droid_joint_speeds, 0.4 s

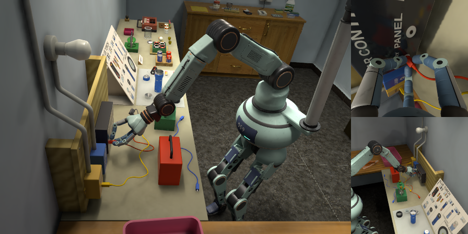R joints 6 46 95 0 -24 -148, 711 -79 92, 81 -9 -58, -44 56 -70, 16, tips 0 -14 143, 14 7 144, -16 6 145. Torso joints 280. Base. Camera 971 785 874, -43 -69 -59, -88 46 10

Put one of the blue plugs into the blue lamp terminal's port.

[0.01, -0.06, 0.09, -0.04, -0.01, 0.03, 0.82, 0.000, -0.007, 0.003, 0.005, 0.005, 0.003, -0.003, 0.004, 0.001, 0.000, 0.000, 0.000, 0.000]
